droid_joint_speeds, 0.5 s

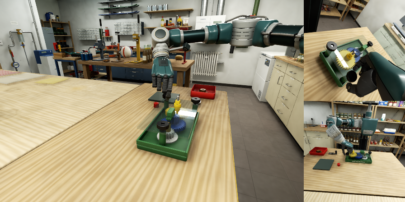R joints 100 48 -105 72 136 -87 -95, 547 -208 88, 1 1 -100, -44 90 0, 23, tips 15 20 124, 15 73 125, 6 44 74, -10 41 66, -21 39 60. Torso joints 654. Base. Camera 383 331 290, 35 -86 -37, -93 -38 -1

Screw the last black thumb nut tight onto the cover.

[0.01, -0.51, -0.10, -0.31, -0.47, -0.87, -1.72, 0.82, 0.000, 0.009, 0.000, 0.001, -0.008, 0.000, 0.000, 0.000, 0.000, 0.000, 0.000, 0.000, 0.000, 0.000, 0.000, -0.001, 0.000, 0.000, 0.000]
